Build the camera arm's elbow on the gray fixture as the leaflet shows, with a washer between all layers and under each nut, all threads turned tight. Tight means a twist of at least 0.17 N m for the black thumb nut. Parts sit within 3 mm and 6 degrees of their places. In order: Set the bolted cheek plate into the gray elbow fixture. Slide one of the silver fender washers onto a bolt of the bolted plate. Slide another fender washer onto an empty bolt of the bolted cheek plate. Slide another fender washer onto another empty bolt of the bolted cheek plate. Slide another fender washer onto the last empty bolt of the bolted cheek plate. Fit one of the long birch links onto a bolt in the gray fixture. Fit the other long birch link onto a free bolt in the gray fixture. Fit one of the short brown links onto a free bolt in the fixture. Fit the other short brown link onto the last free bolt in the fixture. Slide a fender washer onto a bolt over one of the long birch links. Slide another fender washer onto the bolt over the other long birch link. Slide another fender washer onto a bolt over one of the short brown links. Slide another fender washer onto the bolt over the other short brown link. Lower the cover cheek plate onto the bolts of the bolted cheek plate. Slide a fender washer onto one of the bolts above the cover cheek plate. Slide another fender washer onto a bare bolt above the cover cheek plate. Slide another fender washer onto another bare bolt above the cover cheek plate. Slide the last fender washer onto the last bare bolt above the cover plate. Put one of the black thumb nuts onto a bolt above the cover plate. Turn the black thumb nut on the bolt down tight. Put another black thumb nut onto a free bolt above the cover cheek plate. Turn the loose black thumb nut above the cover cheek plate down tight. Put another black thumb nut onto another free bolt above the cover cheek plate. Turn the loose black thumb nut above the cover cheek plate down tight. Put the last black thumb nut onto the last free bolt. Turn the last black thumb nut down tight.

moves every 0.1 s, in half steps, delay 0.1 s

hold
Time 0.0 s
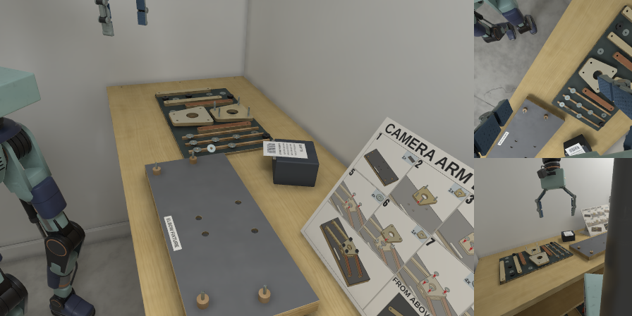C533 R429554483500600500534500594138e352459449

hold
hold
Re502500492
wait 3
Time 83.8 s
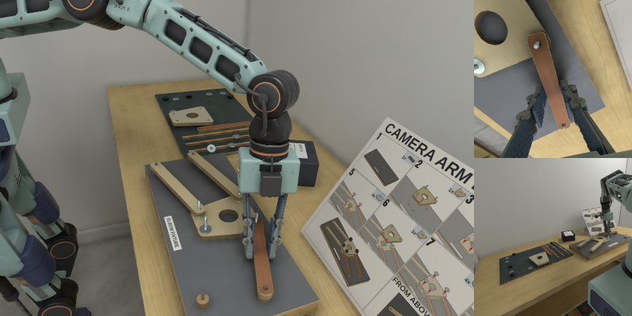C533 R517618359501598483600500505032e441525410

hold
R500488500
R500466500
R497448514500496500500
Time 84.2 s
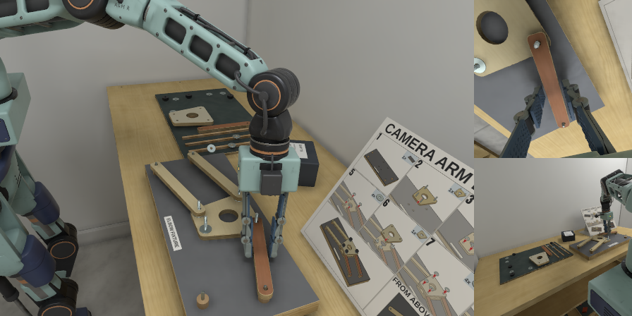C533 R517616359501598483600500505033e441525410

R494440538502486500500
R492452566502476500500
R489476588502468502500
R486496601504464502500
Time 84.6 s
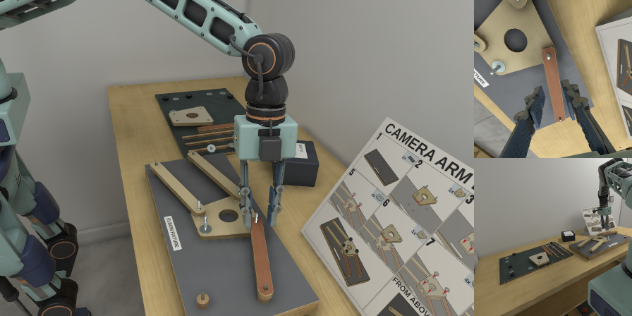C533 R515605369504599484598499518033e438513415

R486502603504462502500
R486500601504462502500
R486500603504460502500
R486500601504462502500
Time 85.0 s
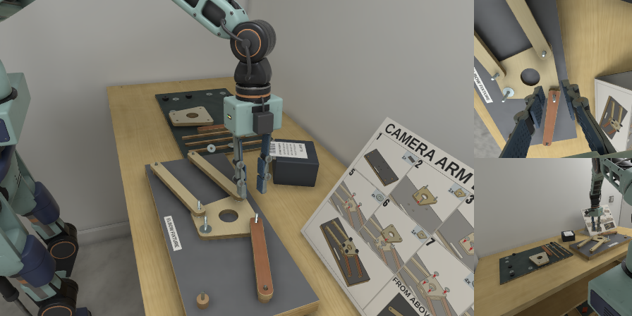C533 R512605391506599488589500545033e433501426

R484500599504462504500
R486502601504462504500
R486502601504462502500
R486500601504462502500
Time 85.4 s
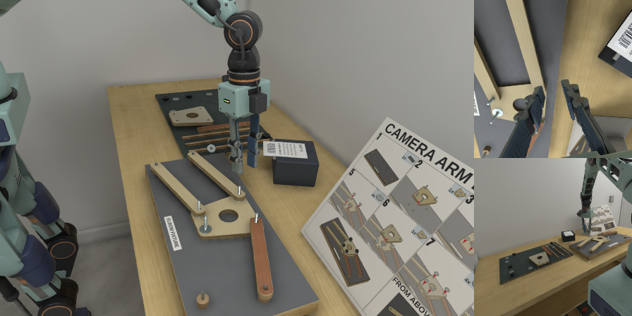C533 R509606413507599492572500569033e429494433

R484498601504464504500
R486500601502464504500
R486502601502462504500
R484502603504462504500
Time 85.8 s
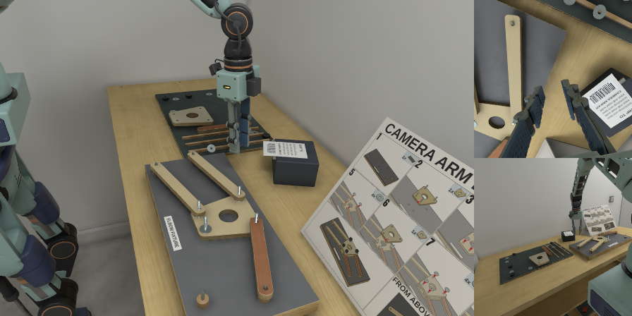C533 R506605435507600495550501587033e426491440

R484500599502462504500
R486500599502462502497
R486502603502462502500
R486502599502462504500
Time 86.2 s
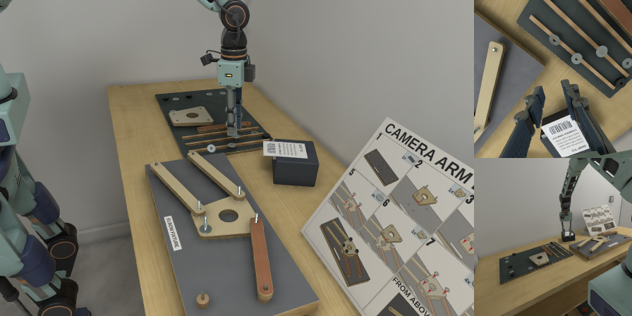C533 R503606458506600498523500597030e425490447

R486500601502462504500
R486500601502462504500
R484500599500462504500
R484504601500462504500
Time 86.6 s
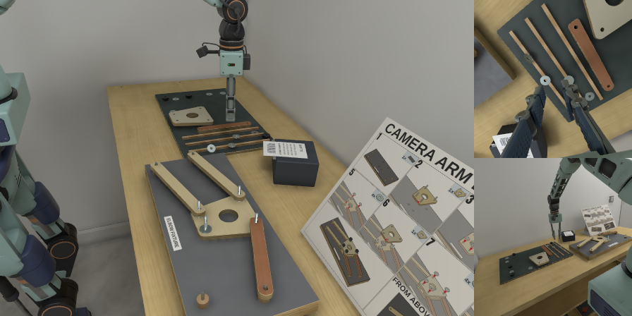C533 R499606480503600500494500600030e425493454

R486508601500462504500
R487530587500468502500
R491562560502478502500
R496570532502488500500
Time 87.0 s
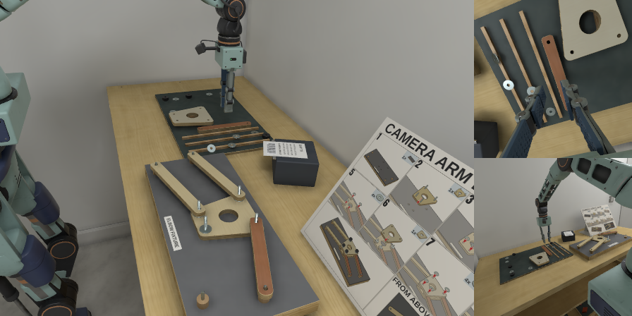C533 R496610500500600499469501595030e426500463

R499554512
R500528504
R500514498
R502504498500500500500
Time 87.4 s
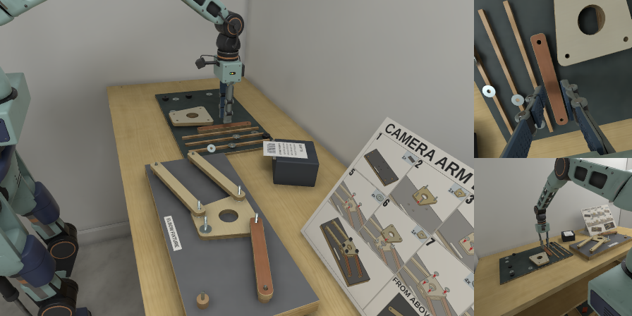C533 R496620502500600500465500594030e429507466

hold
R500500500
hold
hold
R498512500
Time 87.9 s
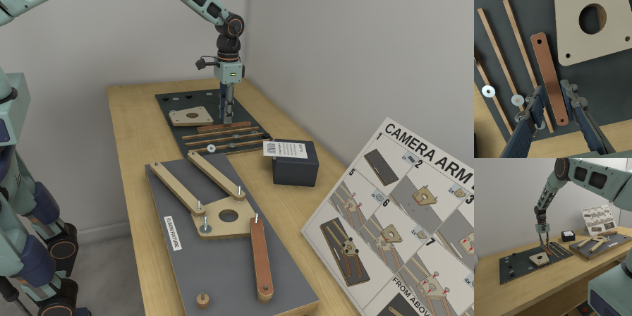C533 R496621502500600500465500594030e429507466

R498526500
R498528500
R500522500
R500512500
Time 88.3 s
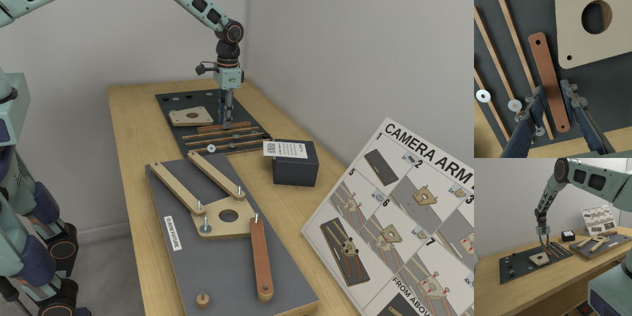C533 R496625502500600500465500594030e430509467

hold
hold
R500500500500500500486
hold
hold
